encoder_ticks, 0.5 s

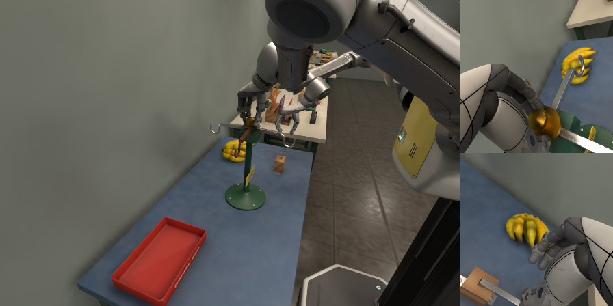R joints 59 94 -70 128 -126 52 -114, 492 -344 190, 0 0 -100, 100 -1 0, 36, tips 14 25 134, 26 77 135, 7 77 135, -10 43 71. L joints 114 49 -106 124 66 -42 74, 580 -22 338, 0 2 -100, -77 63 2, 37, tips 14 -24 134, 25 -77 135, 7 -77 136, -11 -44 69. Torso joints 711. Base. Camera 387 704 616, 30 -82 -48, -93 -36 3
2715,3117,1256,3507,619,2643,748,36,14,25,134,26,77,135,7,77,135,-10,43,71,3345,2610,847,3454,2795,1570,2888,37,14,-24,134,25,-77,135,7,-77,136,-11,-44,69,711,0,0,2048

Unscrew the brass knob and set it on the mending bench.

2716,3115,1256,3506,619,2646,747,36,14,25,134,26,77,135,7,77,135,-10,43,71,3229,2619,1033,3305,3318,1589,1966,36,14,-25,134,25,-77,135,7,-77,136,-11,-43,71,711,0,0,2048
